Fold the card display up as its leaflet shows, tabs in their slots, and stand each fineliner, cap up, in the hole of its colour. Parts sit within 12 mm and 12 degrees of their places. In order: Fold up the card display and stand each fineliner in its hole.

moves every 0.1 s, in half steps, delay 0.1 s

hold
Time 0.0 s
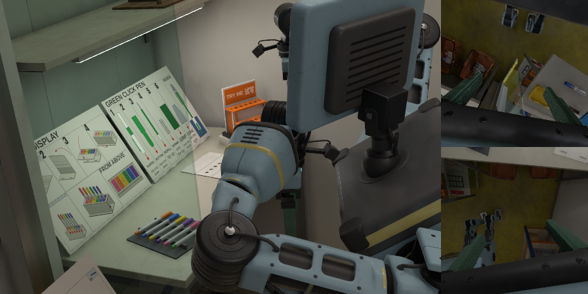C522 R535628626500600500512500599110e610593627 L522655523500600500488500401110e490626456

Le502494498
Le507478491
hold
hold
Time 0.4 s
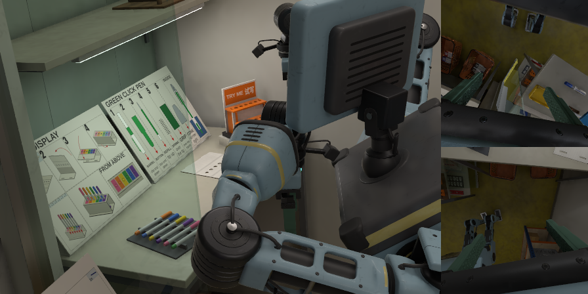C522 R535628626500600500512500599110e610593627 L521655523500600500488500401110e491624455

hold
hold
R485504492502494502500e486506514
R463508480502484504500e467510524
R429518463505470507500e442496517
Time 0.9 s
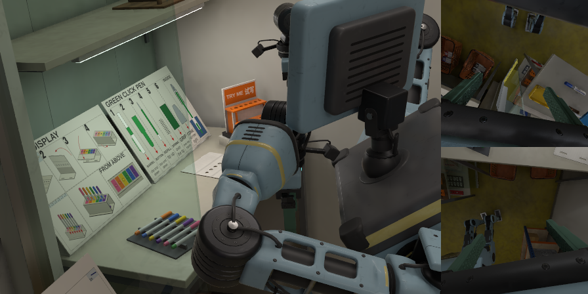C522 R534628625499600501510499599110e609593628 L522655523500600500488500401110e491623455

R399528448509458509500e417490516
R381536438511452511500e398486509
R375544433511452511500e392478491
R370552430513452510500e388472472
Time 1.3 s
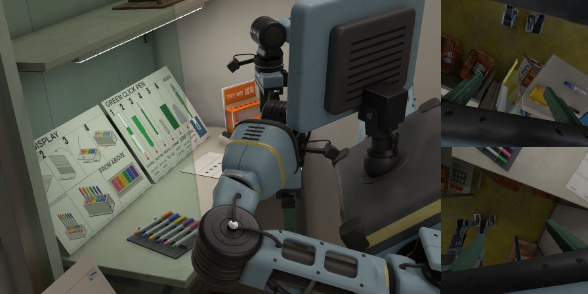C522 R514634615493600506482493598110e592592631 L521655523500600500488500401110e491623455

R366558428515450510500e380474459
R366564428515450510500e374488459
R370566430517450508500e368520476
R379564435519450508500e368550490
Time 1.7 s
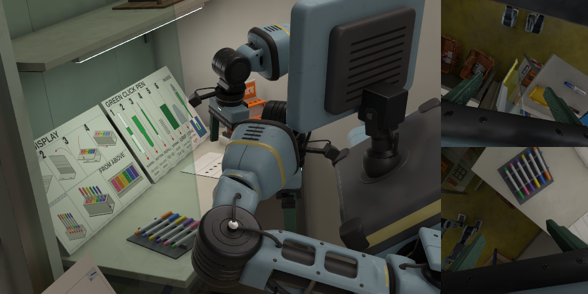C522 R486646599483598513449480584110e566587623 L522655522500600500488500401110e491623455

R388560442519450508500e378564493
R414546454515460506500e408556491
R444530471511474505500e441542493
R472514485506486503500e471524498
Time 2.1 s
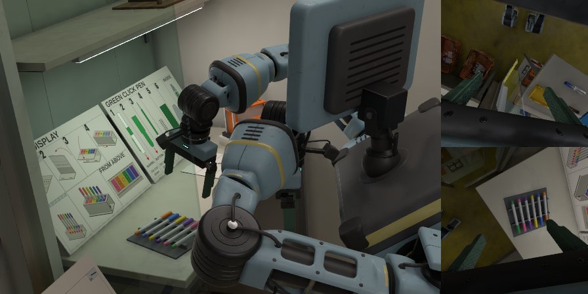C522 R463659587475595518425469559110e540598620 L521655523500600500488500401110e491623455

R489504495
R498500498500498502500
hold
hold
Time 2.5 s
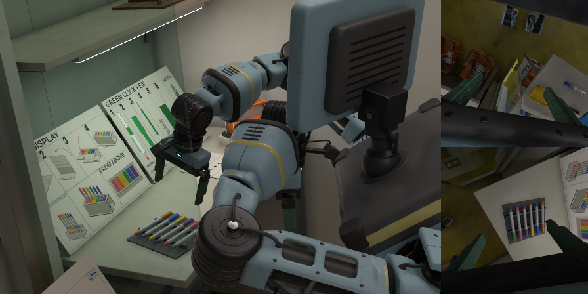C522 R459660585472594519422466553110e537601620 L522655523500600500488500401110e491623455

Le497512506
Le490536517
Le489548528
Le490554530
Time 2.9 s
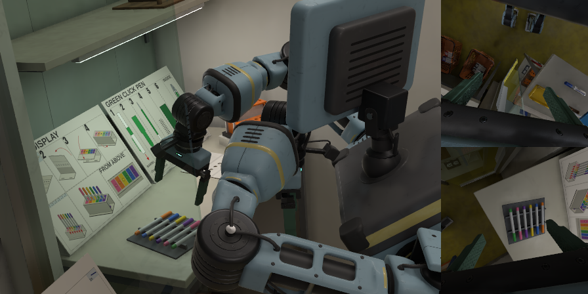C522 R459660585472594519422466553110e537601620 L522655523500600500488500401110e490626456

Le493544525
hold
R500502500
hold
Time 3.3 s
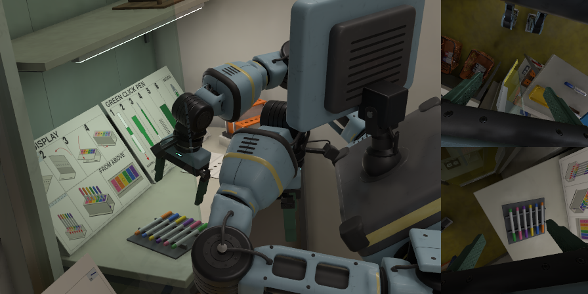C522 R459660585472594519422466553110e537601620 L522655523501600500488500401110e489635461

hold
hold
B500497501
B500493502
B500489503
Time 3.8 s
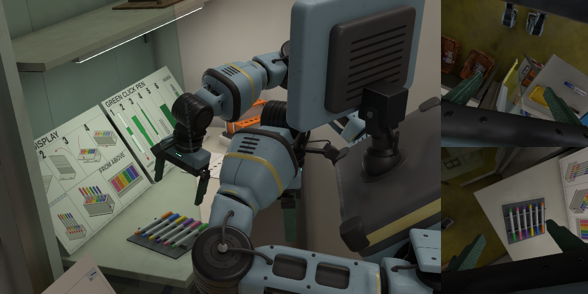C522 R459660585472594519422466552110e537601620 L522655523501600500488500401110e489634461

B500484504
B499480505
B499476506
B500472507
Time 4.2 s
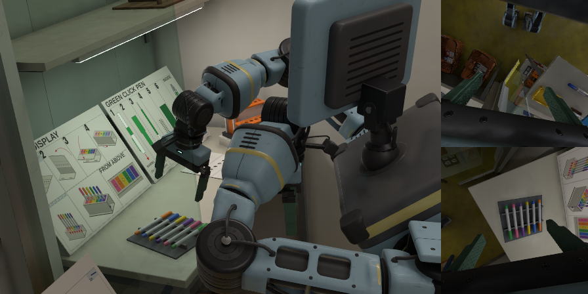C522 R459661591472594519421466551110e536601626 L522655529501600500489500401110e490634467

B500469508
B500467509
B499466509
L500500500 B499464509
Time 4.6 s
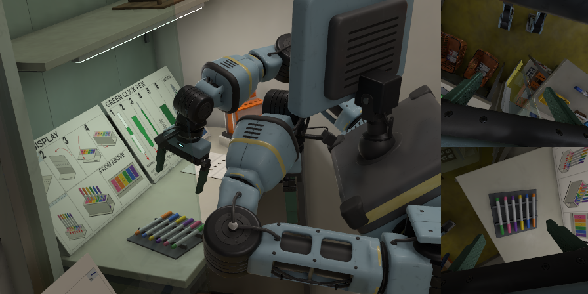C522 R459661601471594518420466549110e535601638 L524655541501600500492500400110e493634477

B500463510
B500463510
B500463510
B499464510
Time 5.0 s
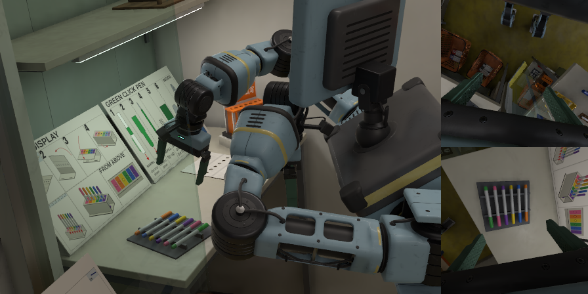C522 R458661613471594517419466547110e533601652 L524655556501600500495500400110e496634490

B499466509
B499467508
B500469508
B500472507
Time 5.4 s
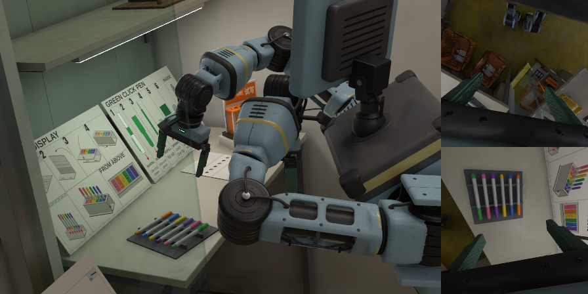C522 R457660624470594516417466545110e531601665 L525655568500600500497500400110e498635503

B500476506
B500480506
B500484505
B500488503
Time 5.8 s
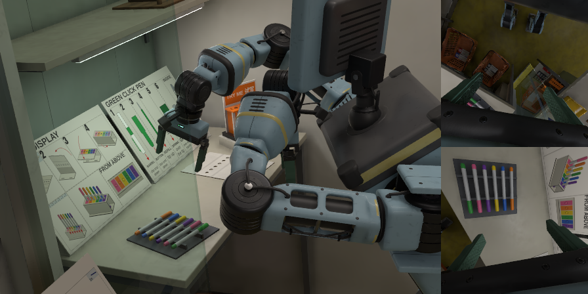C522 R456661632470594516417466543110e529601675 L525655577500600500499500400110e500635511

B499493501
hold
B500498500
B501495500
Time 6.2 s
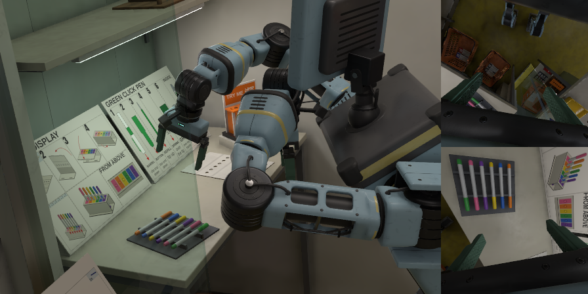C522 R456661634470594515416466543110e529601678 L526655579500600500500500400110e500635514

B501490499
B501485497
B501481496
B501478496
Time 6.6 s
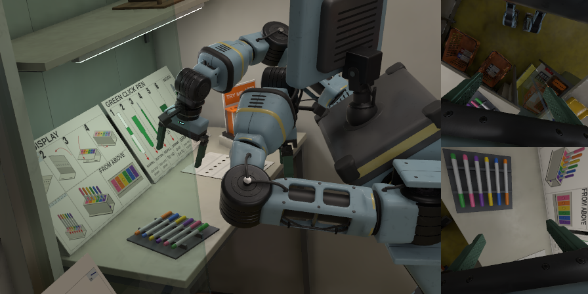C522 R456661639470594516417466543110e529601682 L525655585500600500499500400110e500635519

B501476496
B501473496
B501470495
B502467494
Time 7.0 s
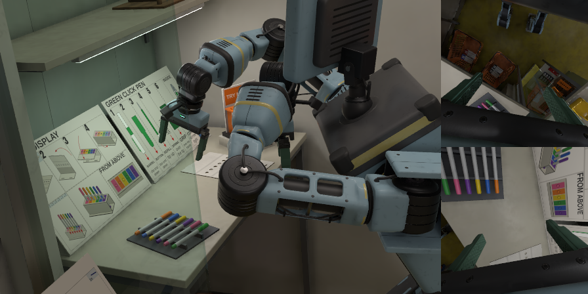C522 R456660652470594516417466544110e530601693 L525655596500600500498500400110e499635530

B502465494
B502464494
B502463493
B502462493
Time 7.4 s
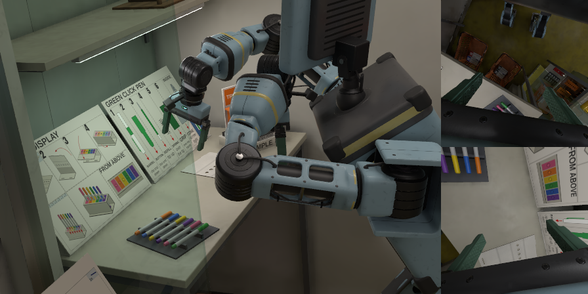C522 R457661670470594517418466546110e531601710 L524655613501600500496500400110e497635547

B501462493
B501462493
B502463494
B502464494
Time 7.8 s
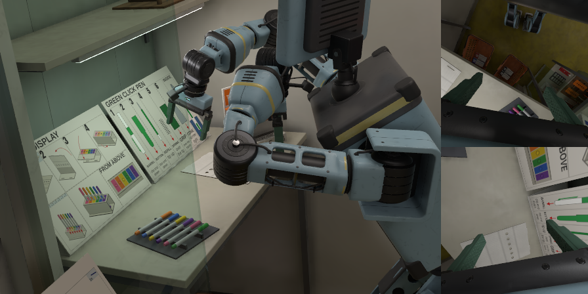C522 R459661690471594517419466548110e534601728 L525655632500600500494500400110e496635566

B502466494
B502468494
B501470495
B501472495
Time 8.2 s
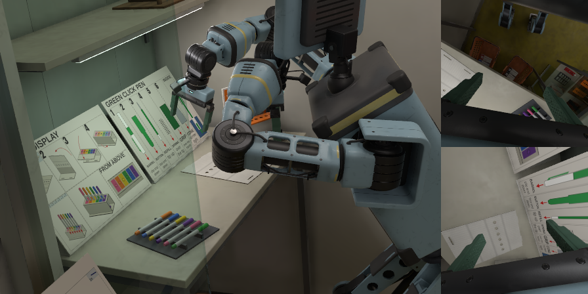C522 R460661707471594518420466549110e535601744 L525655648500600500492500400110e495635583

B501476496
B501480496
B501483497
B501486498
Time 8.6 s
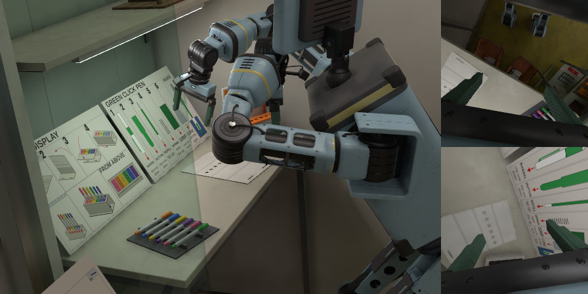C522 R461661719471594518421466550110e537601756 L525655659500600500491500400110e495635595

B501490499
B500495499
hold
hold
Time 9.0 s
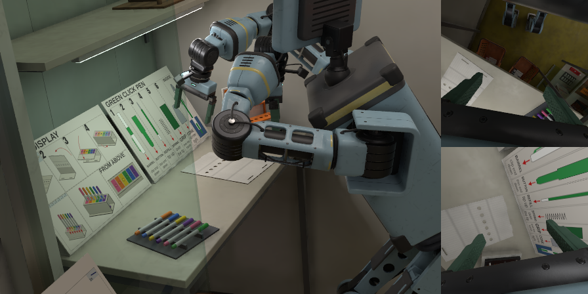C522 R461661724471594518421466551110e538601760 L525655663501600500490500400110e494634600

hold
hold
hold
hold
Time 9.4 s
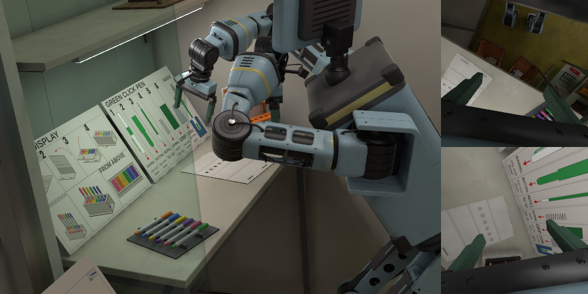C522 R462661723471594518421466551110e538601760 L526655663500600500490500400110e494635600

hold
R495510505500500500484e493514507 L505520507507486495484e497496478
R489524509500500500460e484532516 L507544521517468488460e496494456
R484544514500500500460e476548521 L481570541525450477460e493514440
R478560515500500500460e474558521 L449588561530436466460e489558443
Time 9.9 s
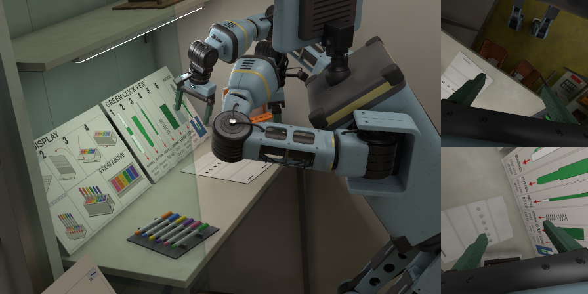C522 R461663724471594518421466551093e536604762 L527659665504600506502506400093e494634596

R478572517500500500460e476552517 L422592570531430458460e486596455
R480574517500500500460e481540508 L409586574528432452460e494608470
R484576514500502502460 L404580573524434449460
R487578512500502500465 L406574568522438447465
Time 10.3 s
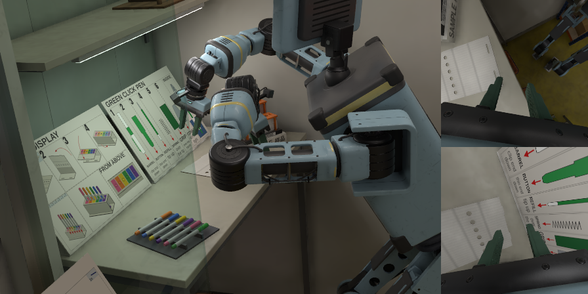C522 R456677728472594518421466551035e531615765 L512678679523591533552517416035e492650587

R489566507e485540508 L424564552516450454500
R493554505e487544512 L448552535512464464500
R499532504e493528507 L474530517506480481500
hold
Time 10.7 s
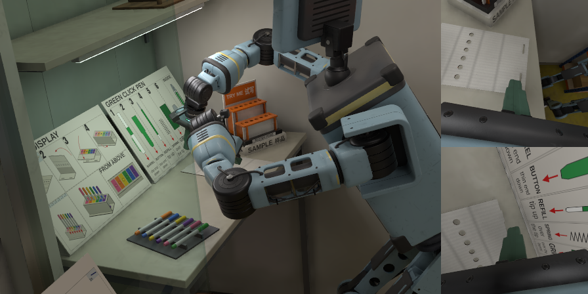C522 R454692730472594519421466551000e528623767 L496692690536576554582502443000e494667587

hold
R500498498 L500500500500500500500
hold
hold
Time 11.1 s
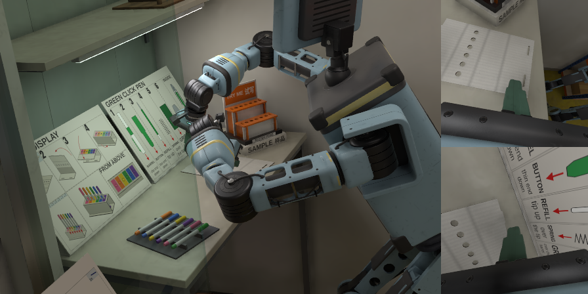C522 R454694730472594519421466551000e528624767 L495693691536575556584500446000e494669587

hold
R494514503 L502518502
R489528505500500502500 L500538504
R489534505 L499548504502500498500
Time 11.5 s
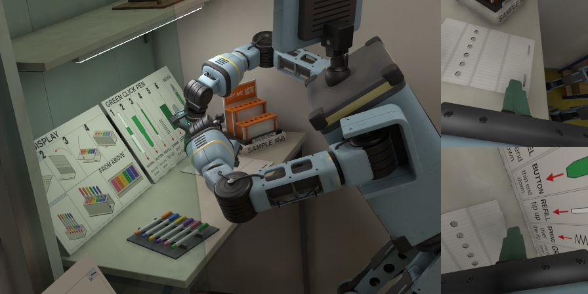C522 R453695730472594519421466551000e527625767 L495694691536575556584500446000e495670587

R492532503 L499544504
R498528500 L500536500
R500522500 L502526500
R500516500 L500522500
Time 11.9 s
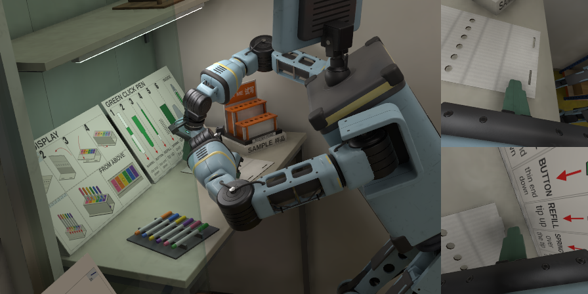C522 R451702731471594519421465551000e525628766 L495704692537574556584500446000e496675587

R500512500 L500522500
L500524500
hold
hold
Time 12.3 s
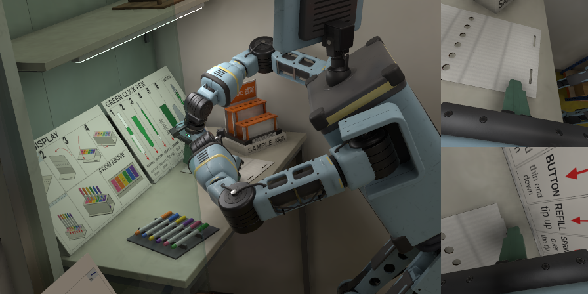C522 R452704730471594519421465551000e525629766 L495705692537573558584501446000e496676586

hold
hold
R496502502
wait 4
R498502502
hold
hold
R498502500
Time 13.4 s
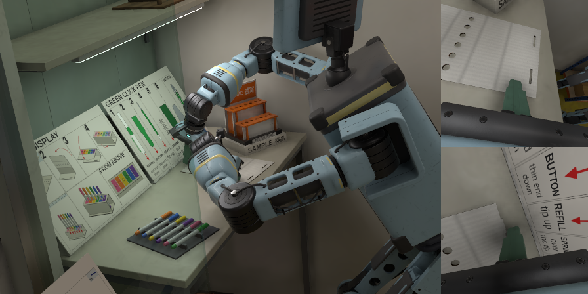C522 R451704731471594519421465551000e525629766 L495705692537573558584501446000e496676586

hold
hold
R498504502
hold
R498504500
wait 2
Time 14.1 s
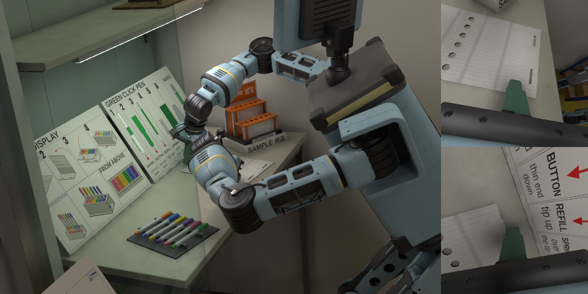C522 R451705731471594519421465551000e525629766 L495705692537573558584501446000e496676586

hold
R498502502
R498504502
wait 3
R498504500
hold
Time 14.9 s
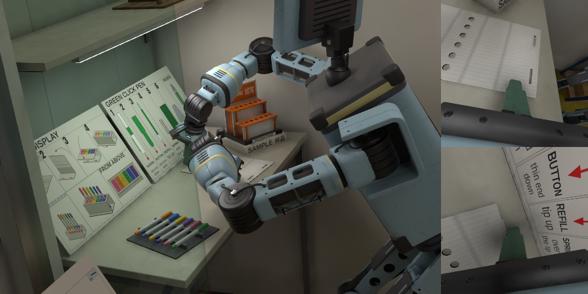C522 R451705731471594519421465551000e525629766 L495705692537573558584501446000e496676586

hold
hold
R498504502
hold
R498506502
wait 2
R504504498 L500526500
R507500495
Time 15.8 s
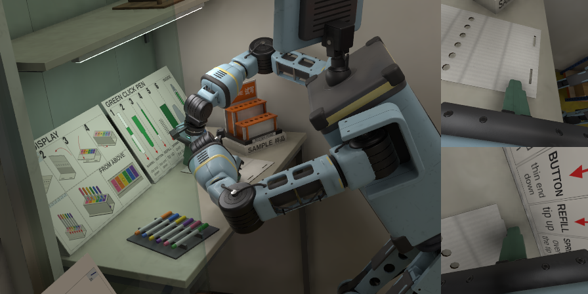C522 R452706731471594519422465551000e525629766 L495705692537573558584501446000e496676586

R507498495
R504494498
R504482498
R505470495498500498500
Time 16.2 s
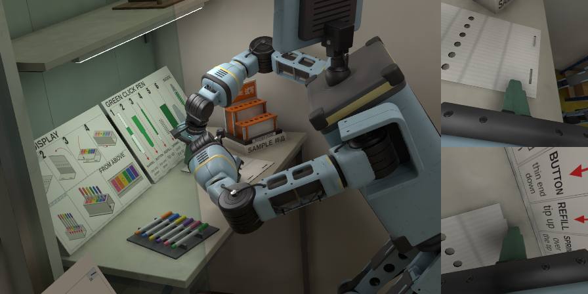C522 R452704730470594519422465551000e525628766 L495705692537573558584501445000e496676586

R507458493498500496500
R511452491497500494500e511484505
R513452488495498495500
R516458486495498495500
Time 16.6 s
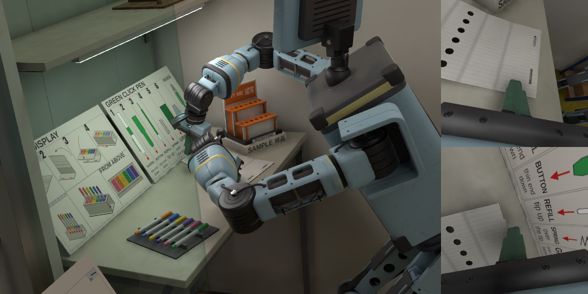C522 R454695729472594518422466552000e527625766 L495705692537573558584500445000e496676586

R518472486
R518486486497500494500
R520498483
R524506481
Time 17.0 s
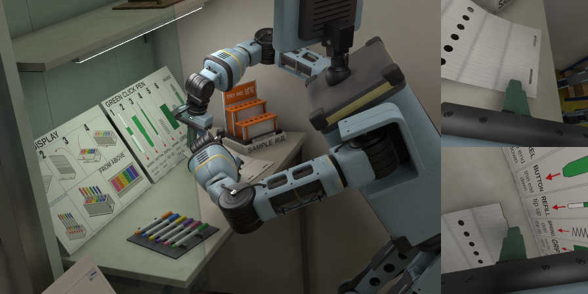C522 R457689728474595517421469553000e529622767 L495705692537573558584500445000e496676586

R526508481498498496500
R524512481
R513512488
R498512498
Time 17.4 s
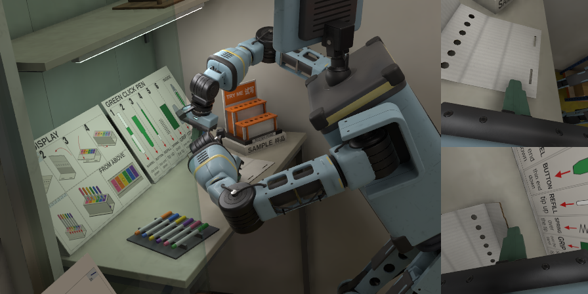C522 R461689725474595517421469553000e530621767 L495705692537573558584501445000e496676586

R479516511498498498500
R466522518500498502500
R462526521502500504500
R466528518503500506500
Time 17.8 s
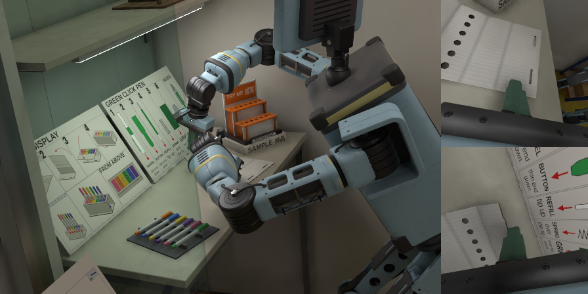C522 R456692728473595517421468552000e529623767 L495705692537573558584501446000e497676586

R474530515
R481532512
R491522507
R494508503
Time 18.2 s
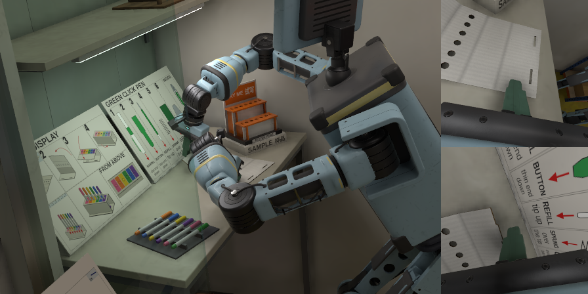C522 R452698731471594518421466552000e526626766 L495705692537573558584501446000e497676586

hold
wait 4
R498504500
hold
hold
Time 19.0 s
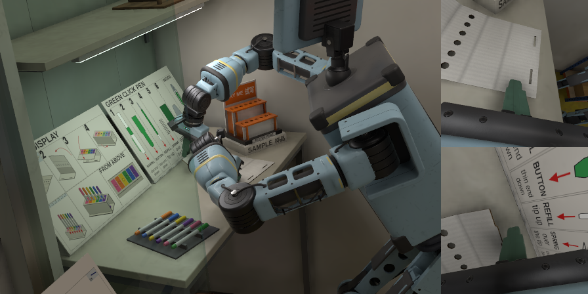C522 R451699731471594518422466552000e526626766 L495705692537573558584501446000e497676586

hold
R504506501
R510508501502502500500
R512506499
R513500490e502502504
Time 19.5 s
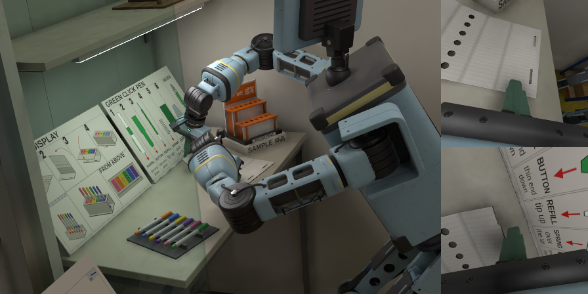C522 R453699730471594519422465552000e526626766 L495705692537573558584501446000e497676586

R528478480495500495500
R545456470493500489500
R552452465492500487500
R548462468493498489522
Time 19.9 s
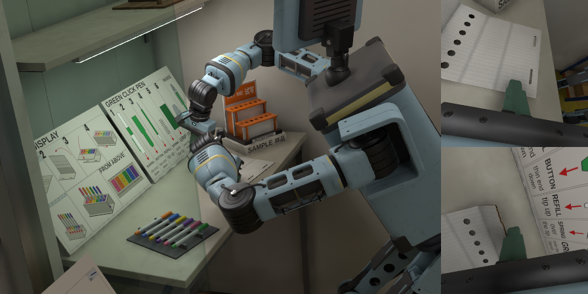C522 R460693726475595516421470553000e528624768 L495705692537573558584501445000e496676586

R522478485495498493500
R496492502498500496540
R481500512500500498529
R477500513502500502540
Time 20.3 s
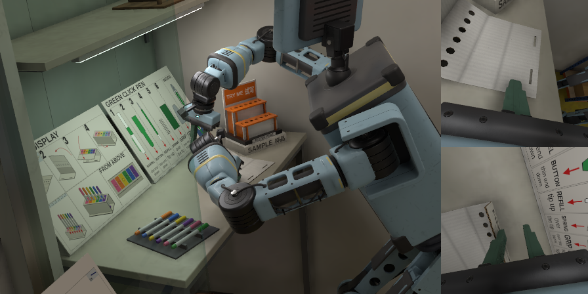C522 R463688724479597514420475554039e530621768 L495705692537573558584501446000e496676586

R478498515
R476496515502500502540
R474496515
R474496515500500502500
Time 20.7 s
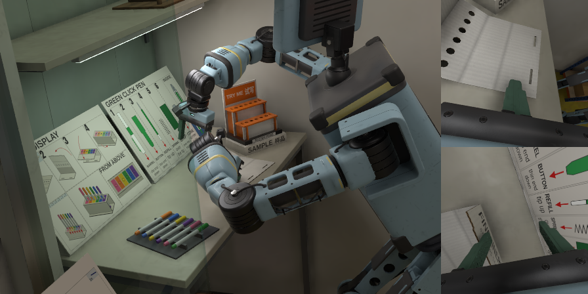C522 R458686727477596515420473553093e530621767 L495705692537573558584501446000e496676586

R483500510
R492502503
hold
hold
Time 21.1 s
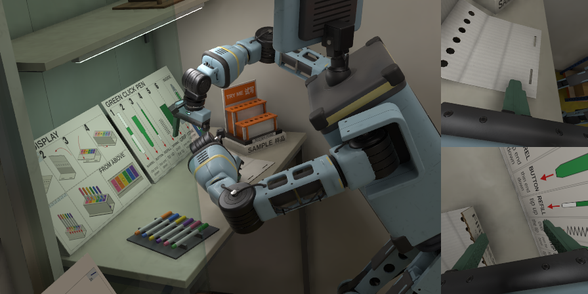C522 R456686729476596515420472553099e529621767 L495705692537573558584501446000e496676586

R502496498493500489500
R507490493485500476500
R513484490482500472500
R518476486483500474500
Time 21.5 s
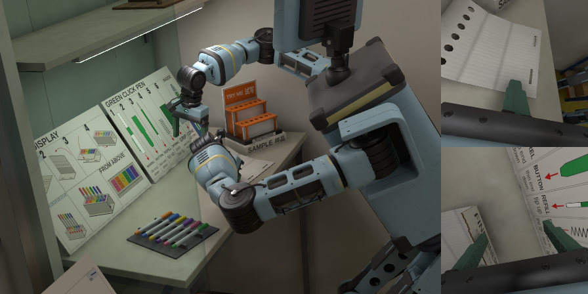C522 R457684728488599508418485555099e528621766 L495705692537573558584501446000e496676586

R530468478486500482500e500502502
R541462473491500489500e509492507
R550464465
R558468461
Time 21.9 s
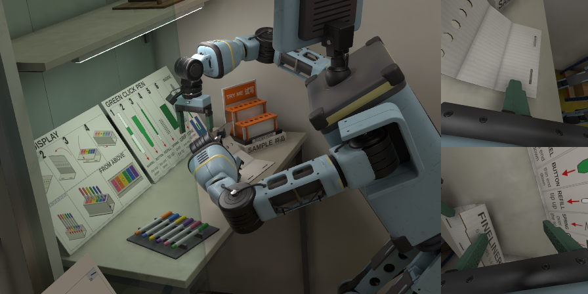C522 R465677723499600500417499555099e528621766 L495705692537573558584501446000e497676586

R565478456
R571490453
R574502450500500498500
R575514452e511494507
